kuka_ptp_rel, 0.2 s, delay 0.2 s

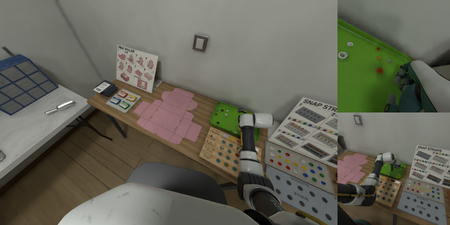R joints 21 17 76 -3 -65 33, 542 -414 839, 0 1 -100, 83 -56 -1, 12, tips 18 28 107, 18 66 108, 6 43 74, -10 41 65, -22 40 58. Torso joints 404. Base. Camera 69 11 1498, 58 13 -80, 20 -98 -1

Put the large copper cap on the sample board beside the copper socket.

PTP_REL {A1 3.73, A2 -1.04, A3 -6.84, A4 -1.42, A5 3.24, A6 0.15}
GRIP(12.8)
